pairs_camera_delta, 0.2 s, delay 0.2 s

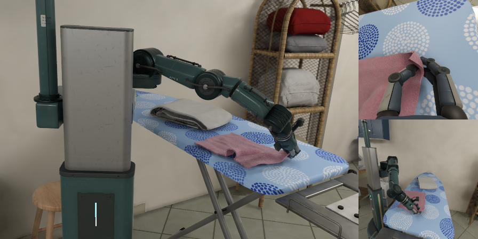R 383 115 1264, 39 52 76, 62 46 -63, 0, tips 0 -2 121, 10 7 124, -10 1 122. Camera 1385, 6 -96 -29

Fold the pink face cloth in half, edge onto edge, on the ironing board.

position x=+1 y=+3 z=-1 rotation rx=+1.0 ry=+0.3 rz=-1.0 thumb thumb_x=+0 thumb_y=+23 thumb_z=-17 index index_x=+0 index_y=-21 index_z=-12 middle middle_x=+0 middle_y=-15 middle_z=-10
